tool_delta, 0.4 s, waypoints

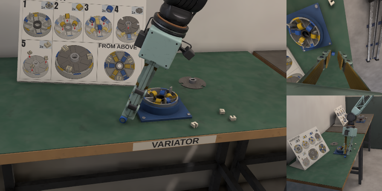R 5 474 817, -31 95 2, -16 -3 -99, 32. Camera 529, 4 47 88, 100 -7 0

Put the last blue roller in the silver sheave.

R501501503507499510500
